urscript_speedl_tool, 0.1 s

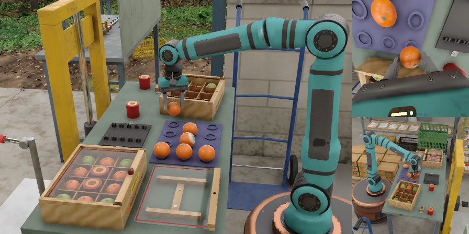R -21 678 1415, 0 100 0, -97 0 -23, 55. Base. Camera 1570, -1 46 89, 100 2 0

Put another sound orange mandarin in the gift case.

speedl(in_tool([-0.164, -0.105, -0.150, 0.00, 0.00, 0.00]), a=5)
rq_move(135)
set_base([0.000, 0.000, 0.00])
